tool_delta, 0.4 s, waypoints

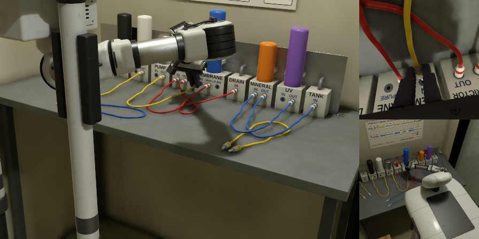R 72 427 1485, 26 87 43, -86 1 50, 12. Base. Camera 479, 1 36 93, 100 -4 0

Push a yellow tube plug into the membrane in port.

R498500504500495500488 B500500500
